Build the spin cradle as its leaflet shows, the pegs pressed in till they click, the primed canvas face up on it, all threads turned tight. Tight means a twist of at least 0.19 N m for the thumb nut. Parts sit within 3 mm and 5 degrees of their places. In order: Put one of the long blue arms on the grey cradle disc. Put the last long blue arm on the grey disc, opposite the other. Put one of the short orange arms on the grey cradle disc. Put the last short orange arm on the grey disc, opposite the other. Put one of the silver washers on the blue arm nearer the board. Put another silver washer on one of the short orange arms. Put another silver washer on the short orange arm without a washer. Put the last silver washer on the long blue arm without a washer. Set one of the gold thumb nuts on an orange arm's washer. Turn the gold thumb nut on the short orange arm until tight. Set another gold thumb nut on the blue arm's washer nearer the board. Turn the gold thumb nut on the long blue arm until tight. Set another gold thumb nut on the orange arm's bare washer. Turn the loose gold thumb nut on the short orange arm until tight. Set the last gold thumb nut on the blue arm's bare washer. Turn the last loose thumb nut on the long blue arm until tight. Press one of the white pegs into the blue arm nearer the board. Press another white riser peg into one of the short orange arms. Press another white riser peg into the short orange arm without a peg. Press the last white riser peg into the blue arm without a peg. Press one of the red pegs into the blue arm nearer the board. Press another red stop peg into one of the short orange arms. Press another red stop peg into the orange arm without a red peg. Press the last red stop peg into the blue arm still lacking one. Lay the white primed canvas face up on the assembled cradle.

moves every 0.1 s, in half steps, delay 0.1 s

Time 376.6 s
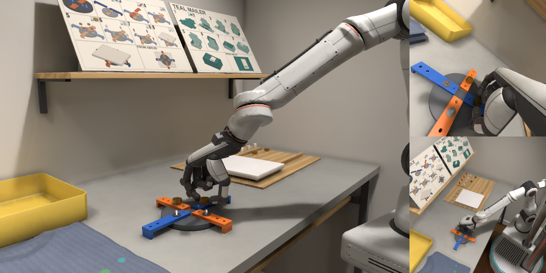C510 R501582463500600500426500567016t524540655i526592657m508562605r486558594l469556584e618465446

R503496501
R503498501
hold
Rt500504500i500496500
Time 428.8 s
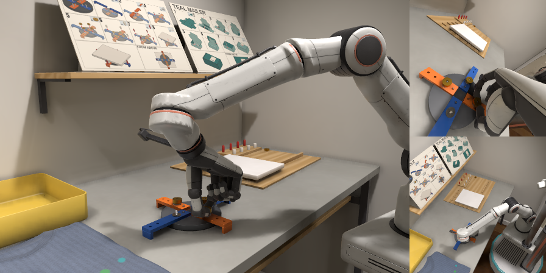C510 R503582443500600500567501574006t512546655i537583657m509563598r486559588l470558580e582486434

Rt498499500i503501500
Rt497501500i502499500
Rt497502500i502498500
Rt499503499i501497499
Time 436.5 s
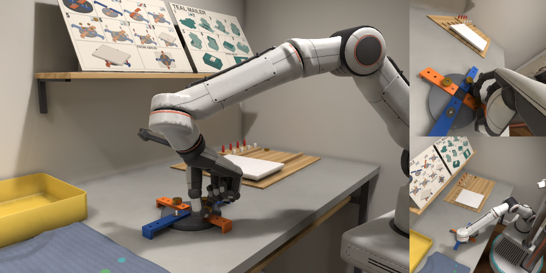C510 R503582443500600500567501574007t507546655i541584657m509563599r486558588l469558579e582486434

Rt505508498i496493498
Rt505507498i495493498
Rt505503499i496495498
Rt505502499i496496498
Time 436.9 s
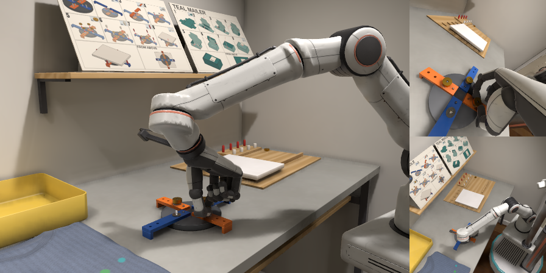C510 R503582443500600500567501574000t510551654i539581657m509563599r486558588l469558579e582486434

Rt507501499i495497498
Rt508501499i494498498
Rt509502498i494498497
Rt509503498i494497497
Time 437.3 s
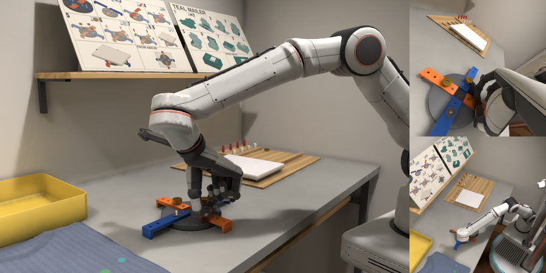C510 R503582443500600500567501574006t515547655i533583657m509563599r486558588l469558579e582486434

Rt509504498i494496498
Rt508504498i496496498
Rt506505498
Rt503497500i499503500
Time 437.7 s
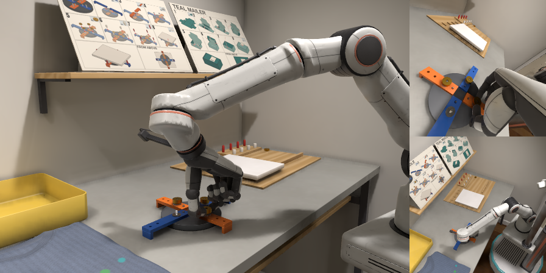C510 R503582442500600500567501574009t524545655i526585657m509563599r486558588l469558579e582486434

Rt502495500i499506500
Rt499495500i500505500
Rt493498500i506502500
R503500501t487502500i512498500
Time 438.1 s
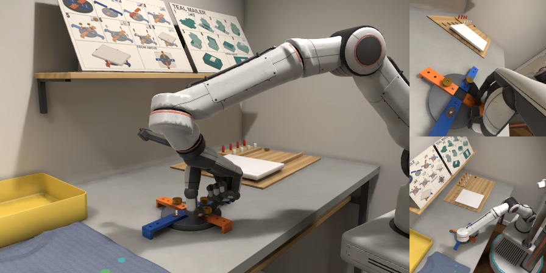C510 R503582443500600500567501574016t523540655i527590657m509563599r486558588l469558579e582486434

Rt484506500i514494500
Rt489507500i510493500
Rt497507499i503493499
Rt503507499i497493498
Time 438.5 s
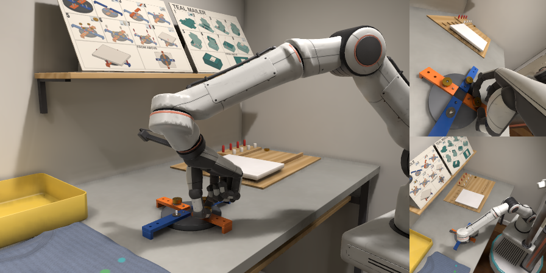C510 R503582443500600500567501574005t508547654i541583657m509563599r486558588l469558579e582486434

Rt505507499i495493498
Rt505504500
Rt505503500i496497499
Rt506502499
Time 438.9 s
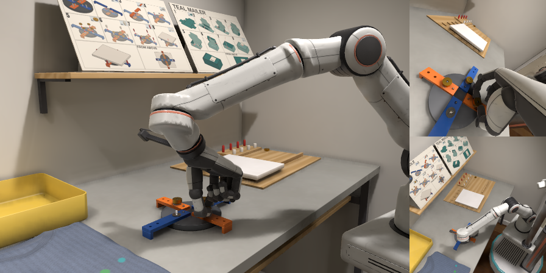C510 R503582443500600500567501574001t511550655i538580657m509563599r486558588l469558579e582486434

Rt508501498i495498498
Rt509501498i494498498
Rt510502498i493498497
Rt509503498i493497498
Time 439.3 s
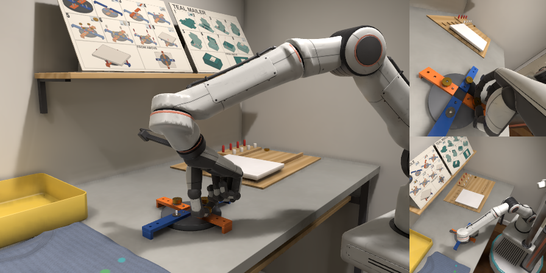C510 R503582443500600500567501574007t518545655i531584657m509563599r486558588l469558579e582486434

Rt509504498i495497498
Rt507505498
Rt504499500i499502500
Rt502496500i499505500
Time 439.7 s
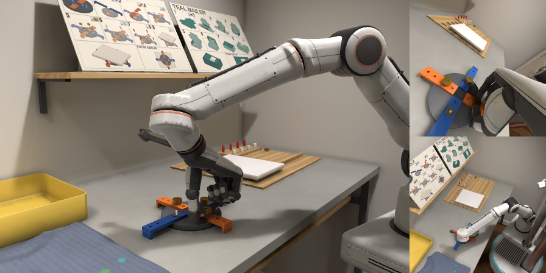C510 R503582442500600500567500574010t524543655i525585657m509563599r486558588l469558579e582486434

Rt501496500i499506500
Rt496497500i503504500
Rt489501500i510500500
Rt485505500i514495500
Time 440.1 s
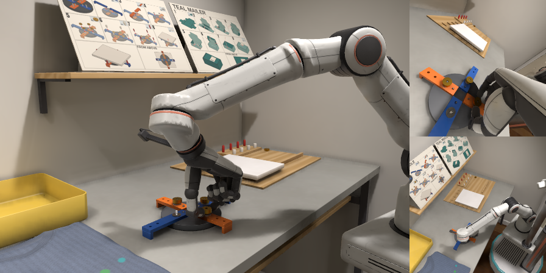C510 R503582443500600500567501574016t520540655i530591657m509563599r486558588l469558579e582486434

Rt486507500i512493500
Rt494507499i506493499
Rt501507499i499493499
Rt505508499i495493498
